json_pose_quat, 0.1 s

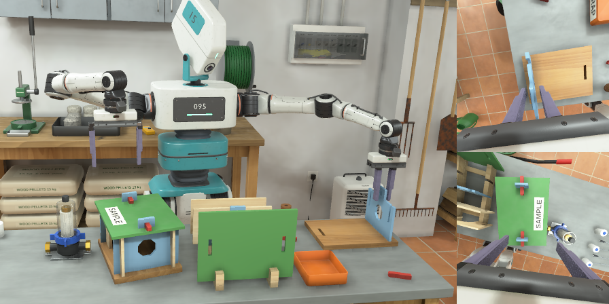R 419 -335 1111, 0 0 -100, 0 -100 0, 128. L 506 607 950, 0 0 -100, -13 -99 0, 36. Base. Camera 1951 -442 1592, -92 29 -28, 29 96 4
{"right": {"position": [0.419, -0.335, 1.111], "rotation": [0.000, -1.000, 0.001, 0.000], "gripper": 0.128}, "left": {"position": [0.506, 0.607, 0.950], "rotation": [0.001, 0.998, -0.063, 0.002], "gripper": 0.036}, "base": [0.000, 0.000, 0.000]}

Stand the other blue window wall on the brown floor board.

{"right": {"position": [0.419, -0.336, 1.111]}, "left": {"position": [0.506, 0.607, 0.954]}}
